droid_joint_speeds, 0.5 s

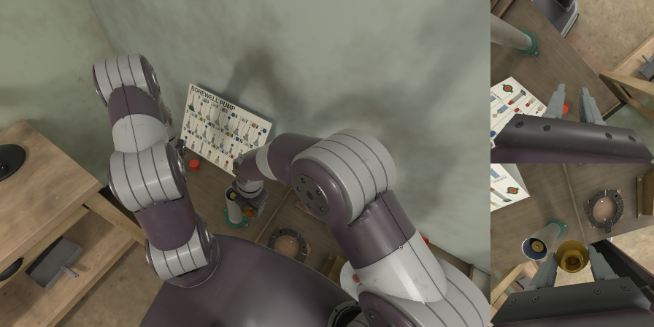R joints -57 22 31 94 -1 34 -103, 270 133 281, 1 -1 -100, -31 -95 1, 58. L joints 43 26 33 93 -4 37 -15, 307 437 247, -14 -7 -99, -42 91 0, 29. Torso joints 832. Base. Head 24 56. Camera 7 32 936, 51 23 -83, 41 -91 0

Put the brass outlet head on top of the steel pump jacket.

[-0.20, 0.45, -0.20, -0.53, 0.01, 0.27, -0.09, 0.43, 0.00, -0.01, 0.00, 0.01, 0.00, 0.00, 0.01, 0.69, 0.000, 0.000, 0.000, 0.000, 0.00, 0.00]
